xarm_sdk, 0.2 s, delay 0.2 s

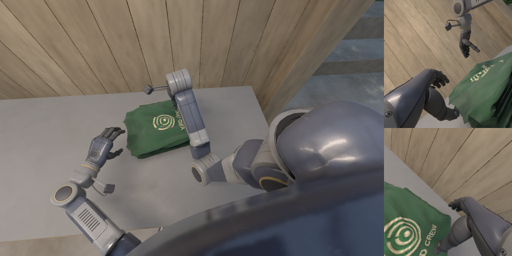R 556 -180 189, 9 -2 -100, 97 -23 9, 96, tips 16 -12 123, 21 106 124, 4 106 126, -13 107 121, -28 104 102. L 472 103 147, 53 -47 -71, -53 48 -71, 70, tips 15 -4 124, 21 -89 125, 4 -89 125, -13 -90 122, -27 -87 110. Base. Head -28 58. Camera 94 -33 687, 46 -25 -85, -47 -88 0
right.set_servo_cartesian([555.9, -180.3, 189.1, 174.8, -0.1, 76.8])
right.set_gripper_position(850)
right.move_thumb(15.7, -11.8, 123.1)
right.move_index(21.1, 105.7, 124.2)
right.move_middle(4.0, 106.1, 125.6)
right.move_ring(-12.8, 107.1, 121.5)
right.move_little(-28.0, 104.4, 102.0)
left.set_servo_cartesian([471.6, 102.6, 146.8, -135.1, 0.2, -131.9])
left.set_gripper_position(618)
left.move_thumb(15.2, -4.1, 124.2)
left.move_index(20.7, -89.0, 125.1)
left.move_middle(4.0, -88.9, 125.3)
left.move_ring(-12.7, -89.6, 121.6)
left.move_little(-26.8, -87.5, 109.6)
base.move(0.0, 0.0, 0.0)
head.move(-28.0, 58.1)

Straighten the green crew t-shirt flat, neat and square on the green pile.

right.set_servo_cartesian([555.7, -179.6, 189.4, 174.8, -0.1, 76.8])
right.move_thumb(15.6, -11.9, 123.1)
right.move_index(21.1, 105.4, 125.1)
right.move_middle(4.1, 105.8, 125.6)
right.move_ring(-12.9, 107.3, 121.1)
left.set_servo_cartesian([435.3, 108.5, 127.9, -130.0, -0.6, -137.4])
left.move_thumb(15.3, -4.7, 124.2)
left.move_index(20.6, -88.3, 125.1)
left.move_middle(4.0, -88.2, 125.3)
left.move_ring(-12.7, -88.9, 121.6)
left.move_little(-27.7, -91.2, 108.2)
base.move(0.0, 0.1, 0.0)
head.move(-27.9, 58.1)
